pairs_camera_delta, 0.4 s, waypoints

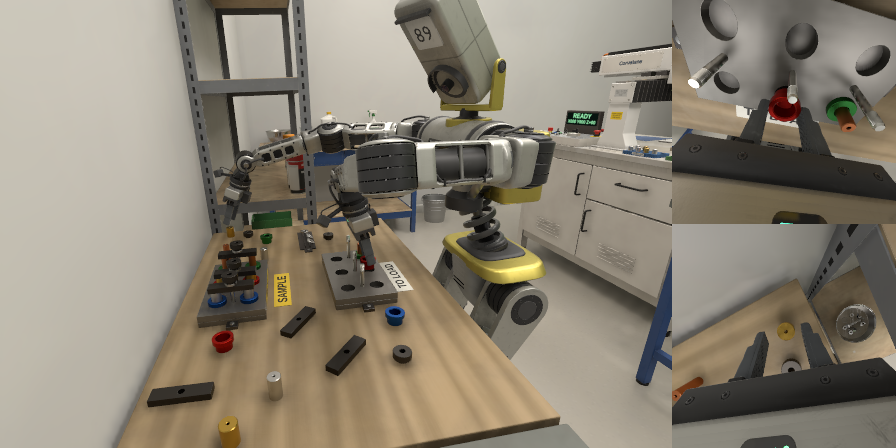R -362 -18 1216, -35 87 35, 10 -33 94, 43. L 81 80 890, 27 89 36, -16 -32 93, 38. Base. Camera 440, -4 -94 -33

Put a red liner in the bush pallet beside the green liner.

R: position x=-5 y=+5 z=+4 rotation rx=+0.0 ry=+0.3 rz=+0.1 | L: position x=+0 y=+0 z=+0 grip=-10 | base forward=+0 left=+0 turn_left=+0.0
